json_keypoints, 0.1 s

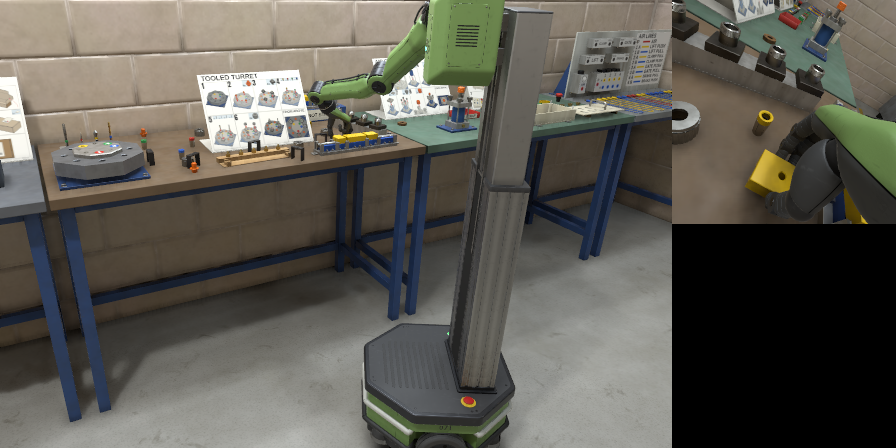R 376 -608 886, 4 -10 -99, -89 -46 1, 34, tips 15 23 124, 24 72 125, 6 72 125, -10 40 62. Base. Camera 339 1553 1472, 2 -91 -41, -100 -3 3
{"arm": {"points": [370.9, -596.1, 1005.7, 399.7, -595.4, 886.1, 351.7, -620.5, 886.7], "thumb": [15.5, 22.5, 124.1], "index": [23.8, 71.7, 125.2], "middle": [5.8, 71.7, 125.1], "ring": [-9.9, 40.2, 62.2]}, "base": [0.0, 0.0, 0.000]}

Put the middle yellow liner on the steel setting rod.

{"arm": {"points": [372.8, -595.4, 1024.5, 392.8, -599.3, 904.6, 358.1, -617.4, 905.8], "thumb": [17.4, 50.1, 115.1], "index": [22.6, 57.0, 121.3], "middle": [5.2, 56.9, 120.1], "ring": [-9.9, 40.2, 59.1]}, "base": [0.2, 0.0, 0.000]}
